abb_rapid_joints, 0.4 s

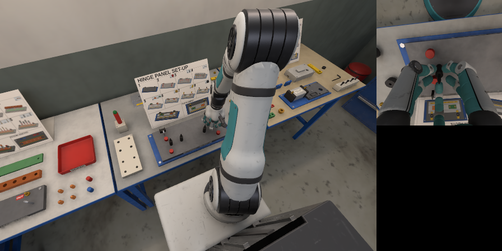R joints 25 24 127 0 30 -56, 434 -175 80, 0 0 -100, 86 52 0, 30, tips 0 -23 146, 22 -7 146, 13 19 146, -14 19 146, -21 -7 146. Torso joints 740. Base. Head -23 55. Camera 8 157 825, 52 -23 -82, -40 -92 0
MoveAbsJ [25.1,23.7,126.5,0.0,29.7,-56.2], vmax, fine, tool0;
g_MoveTo 30.1;
Set_thumb [0.0,-22.5,146.3];
Set_index [21.8,-7.2,146.4];
Set_middle [13.2,18.8,146.3];
Set_ring [-14.0,19.0,146.0];
Set_little [-21.3,-7.0,146.1];
Set_torso [739.9];
Set_base [0.0,0.0,0.0];
Set_head [-23.4,55.4];

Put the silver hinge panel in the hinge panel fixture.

MoveAbsJ [25.1,15.0,126.2,0.0,38.9,-56.1], vmax, fine, tool0;
g_MoveTo 30.8;
Set_thumb [0.0,-22.6,146.3];
Set_index [21.9,-7.5,146.4];
Set_middle [13.4,18.9,146.3];
Set_ring [-14.5,20.0,146.0];
Set_little [-21.4,-7.2,146.1];
Set_base [-0.2,-0.2,0.0];
